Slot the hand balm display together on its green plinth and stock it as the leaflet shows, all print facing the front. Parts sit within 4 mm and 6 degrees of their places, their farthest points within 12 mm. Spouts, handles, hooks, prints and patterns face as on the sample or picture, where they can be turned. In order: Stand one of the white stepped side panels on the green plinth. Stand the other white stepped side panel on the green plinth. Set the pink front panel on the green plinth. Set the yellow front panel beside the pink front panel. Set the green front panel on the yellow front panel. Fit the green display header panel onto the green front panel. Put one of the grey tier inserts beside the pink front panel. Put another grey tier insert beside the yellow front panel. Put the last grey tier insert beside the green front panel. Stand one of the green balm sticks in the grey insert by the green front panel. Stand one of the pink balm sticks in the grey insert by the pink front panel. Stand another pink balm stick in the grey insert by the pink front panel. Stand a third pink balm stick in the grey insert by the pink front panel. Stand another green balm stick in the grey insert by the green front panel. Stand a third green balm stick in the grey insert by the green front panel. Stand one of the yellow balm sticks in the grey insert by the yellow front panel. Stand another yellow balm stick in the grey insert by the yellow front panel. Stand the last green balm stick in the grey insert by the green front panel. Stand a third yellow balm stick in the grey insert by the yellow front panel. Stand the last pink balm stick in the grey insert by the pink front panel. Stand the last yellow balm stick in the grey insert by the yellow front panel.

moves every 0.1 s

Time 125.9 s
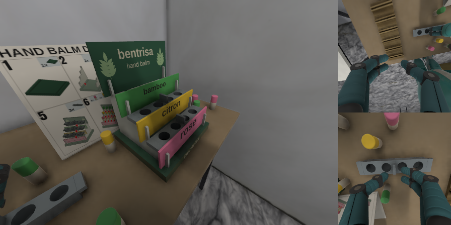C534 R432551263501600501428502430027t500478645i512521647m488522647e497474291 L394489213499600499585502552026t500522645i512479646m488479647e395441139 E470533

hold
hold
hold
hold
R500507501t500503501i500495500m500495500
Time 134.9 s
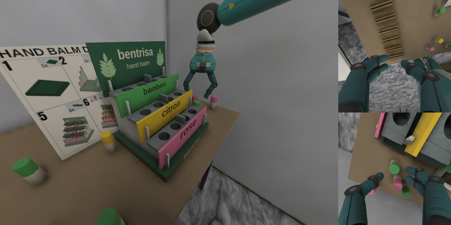C534 R530548356500600501402500520047t500467646i512532647m488532647e589466317 L394490213499600499585502552026t500522645i512479646m488479647e395442139 E470533

hold
R500507499t500505500i500494500m500494500
R499515499
R499520499t500505500i500494500m500494500
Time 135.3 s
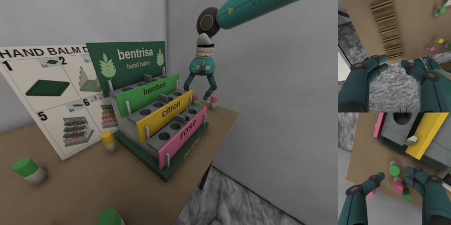C534 R530551356500600501402500520040t500470646i512528647m488528647e588467317 L394490213499600499585502552026t500522645i512479646m488479647e395442139 E470533

R499520500t500506500i500494500m500494500
R501513500t500506500i500494500m500494500
R500504500t500506500i500494500m500494500
Rt500506500i500494500m500494500
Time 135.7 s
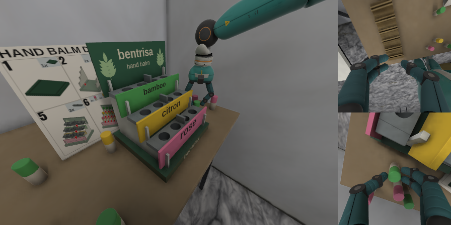C534 R530557356500600501402500520027t500477646i512521647m488521647e587470318 L394490213499600499585502552026t500522645i512479646m488479647e395442139 E470533

Rt500506500i500494500m500494500
Rt500501500i500494500m500494500
R500499500t500504499i500497499m500497499
R500495500t500508497i500495498m500495498
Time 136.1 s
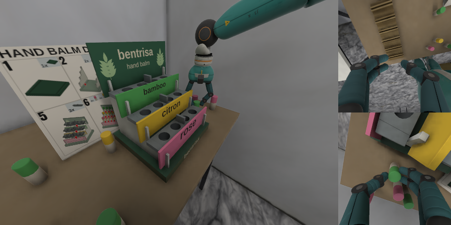C534 R530556356500600501402500520022t500479646i512517647m488517647e587470318 L394490213499600499585502552026t500522645i512479646m488479647e395442139 E470533

R500487500t500513495i500493497m500493497
R500476500t500513495m500492497
R500465500500499500500i500491497m500491497
R499452500499495500500t500512496
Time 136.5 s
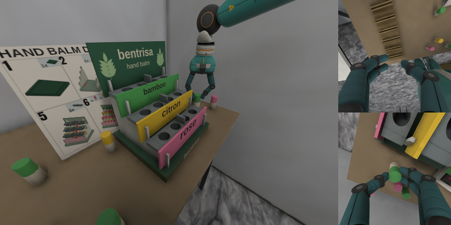C534 R530546356500600501402500519020t500481645i512517647m488517647e589466317 L394490213499600499585502552026t500522645i512479646m488479647e395442139 E470533

R498443500499492500500
R497439499500487500500
R497438498500483500500
R494438496500480500500e498476497
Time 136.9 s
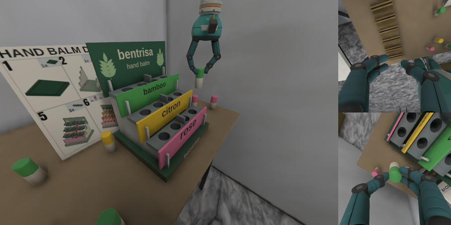C534 R529520355500600501400500500019t500481645i512517647m488517647e591455315 L394490213499600499585502552026t500522645i512479646m488479647e395442139 E470533

R489442493500477500500e493477498
R480453488499477500500
R470467482499478500500
R460486476500478500500
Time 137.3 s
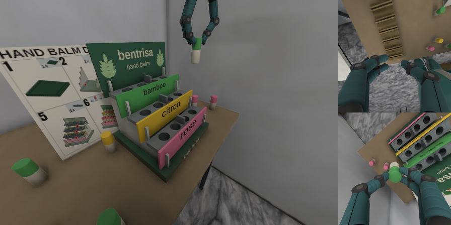C534 R521500350499600500406500466019t500481645i512517647m488517647e586448315 L394490213499600499585502552026t500522645i512479646m488479647e395442139 E470533

R451495471500476501500
R448501468500476500500
R447503467500478500500
R446505467499480501500
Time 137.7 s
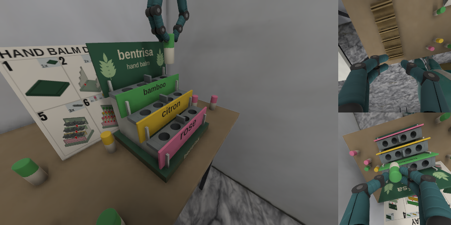C534 R498499336500600500424500435019t500481645i512517647m488517647e570448319 L394490213499600499585502552026t500522645i512479646m488479647e395442139 E470533

R448508469499483501500
R452512471500488501500e457502501
R460513474500493500500
R474515482
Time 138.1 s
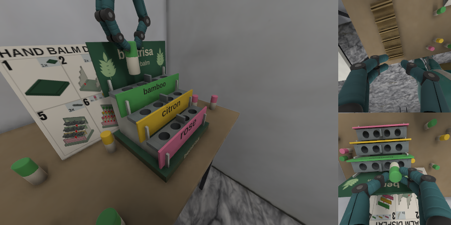C534 R477503323500600499438499422019t500481645i512517647m488517647e552449320 L394489213499600498585502552026t500522645i512479646m488479647e395441140 E470533

R487515491
R496511497500500501500
hold
hold
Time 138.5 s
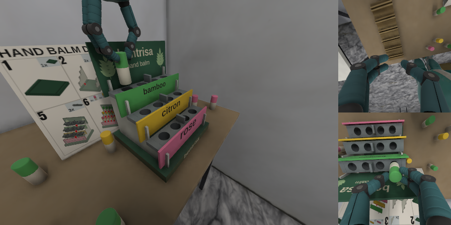C534 R474508321499600500438499421019t500481645i512517647m488517647e548451319 L394489213499600499585502552026t500522645i512479646m488479647e395441139 E470533

hold
R500506502500500501500
R500513503499501502500
R500517502
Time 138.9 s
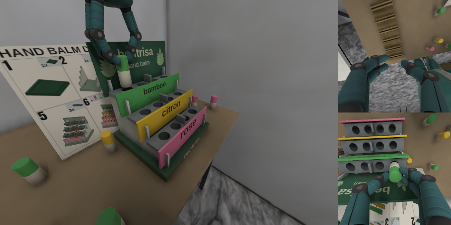C534 R474510322498600499438498422019t500481645i512517647m488517647e549453320 L394489213499600499585502552026t500522645i512479646m488479647e395442139 E470533

R500518501
R500518500
R501515500
R501508499
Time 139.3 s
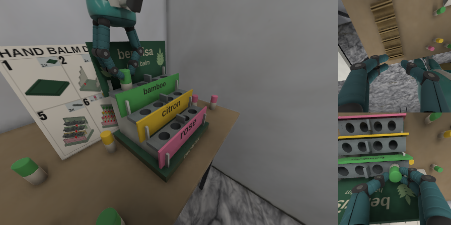C534 R474518322497600499438497422019t500481645i512517647m488517647e550457321 L394489213499600499585502552026t500522645i512479646m488479647e395441139 E470533

hold
R500500500
hold
hold
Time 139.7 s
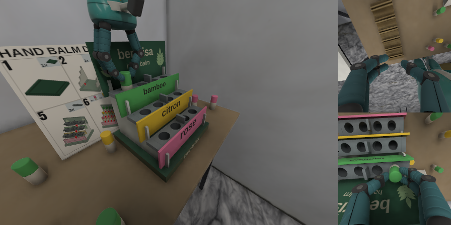C534 R474518322497600499438497422019t500481645i512517647m488517647e550457321 L394489213499600499585502552026t500522645i512479646m488479647e395441139 E470533

hold
hold
R501501501
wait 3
R500500500t500506498i500495498m500495498
R500499500t500499500i500499500m500499500
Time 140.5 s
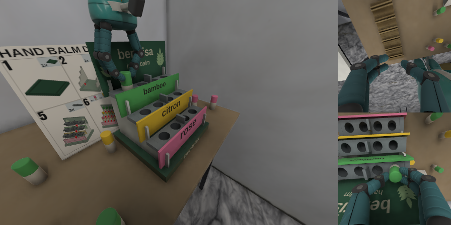C534 R474518322497600499438497422020t500481645i512518647m488518647e550457321 L394489213499600499585502552026t500522645i512479646m488479647e395442139 E470533

Rt500498500i500501500m500501500
R500498500t500498500i500503500m500503500
R500494500t500497500i500504500m500504500
R500490500t500493500i500509500m500509500
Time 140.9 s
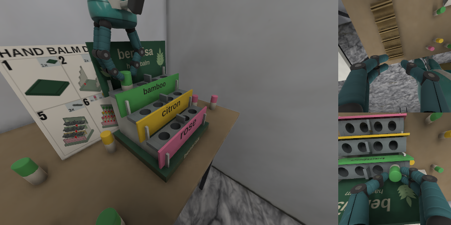C534 R474517322497600499438497422026t500478646i512520647m488520647e550457321 L394489213499600499585502552026t500522645i512479646m488479647e395441139 E470533

R500485500t500489500i500512500m500512500
R501481501
R504477503
R510476506m500502499
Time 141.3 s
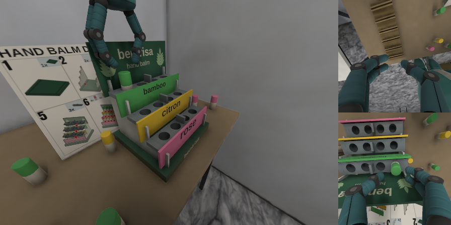C534 R475509322497600499438497422047t500467646i512532647m488532647e551453320 L394489213499600499585502552026t500522645i512479646m488479647e395441139 E470533

R522485513500502500500
R533497520500505500500
R543507526500508500500
R549512529500512499500
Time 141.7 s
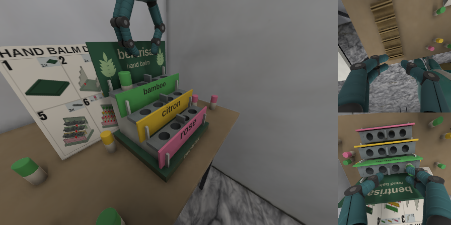C534 R486506329497600499434497425048t500467646i512532647m488532646e564452320 L394489213499600499585501552026t500522645i512479646m488479647e395442139 E470533

R551515531500515499500
R552517531500517499500
R552519531500519499500
R551520531501521499500
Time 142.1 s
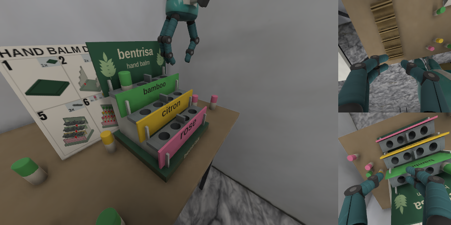C534 R511514344498600499416498446048t500467646i512532647m488532646e582454318 L394489213499600499585501552026t500522645i512479646m488479647e395441139 E470533

R550520530501521499500e529502491
R550521530500520499500e525502491
R550523530500519499500
R549525530500518499500
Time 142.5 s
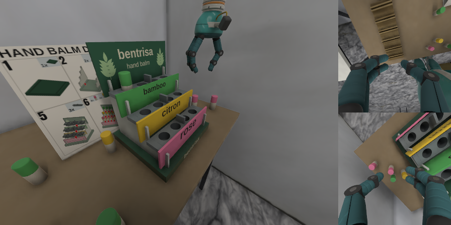C534 R531522356498600500404499471048t500467646i512532647m488532646e594456314 L394489213499600499585501552026t500522645i512479646m488479647e395442139 E470533

R547528529500515499500
R541530525500512499500
R530535518501508499500
R518538511501505500500
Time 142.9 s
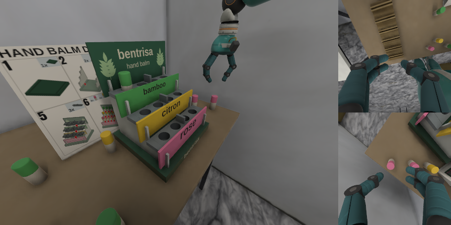C534 R551537368500600500400500494048t500467646i512532647m488532646e598462313 L394489213499600499585502552026t500522645i512479646m488479647e395442139 E470533

R508532506
R503523502
R501513500
hold
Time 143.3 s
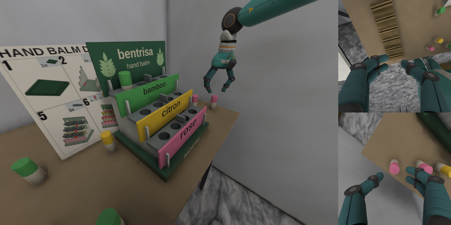C534 R553547370499600500400499495048t500467646i512532647m488532646e597467314 L394489213499600499585502552026t500522645i512479646m488479647e395442139 E470533

hold
hold
hold
R499506500500501500500t500505499i500495499m500496500
R499514499i500494499m500495500
